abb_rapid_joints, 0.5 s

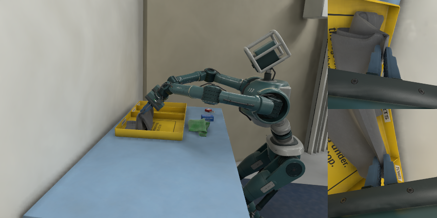R joints 105 15 -110 63 -107 54 -31, 721 -97 141, 71 1 -71, 71 -1 71, 7. L joints 102 18 -104 65 68 -56 -34, 720 110 141, 71 -1 -70, 70 -1 71, 7. Torso joints 266. Base. Camera 389 1539 555, 14 -95 -26, -99 -15 2
T_ROB_R: MoveAbsJ [105.2,15.0,-109.5,62.5,-106.8,53.8,-31.1], vmax, fine, tool0;
T_ROB_R: g_MoveTo 6.8;
T_ROB_L: MoveAbsJ [102.3,18.3,-103.7,64.7,68.2,-56.3,-33.5], vmax, fine, tool0;
T_ROB_L: g_MoveTo 6.9;
Set_torso [266.3];
Set_base [0.0,0.0,0.0];

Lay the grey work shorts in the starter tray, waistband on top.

T_ROB_R: MoveAbsJ [104.0,17.1,-108.5,66.9,-100.6,59.7,-33.2], vmax, fine, tool0;
T_ROB_R: g_MoveTo 5.2;
T_ROB_L: MoveAbsJ [100.8,20.0,-102.4,68.6,74.5,-62.7,-35.6], vmax, fine, tool0;
T_ROB_L: g_MoveTo 5.2;
Set_base [-0.1,0.1,0.0];
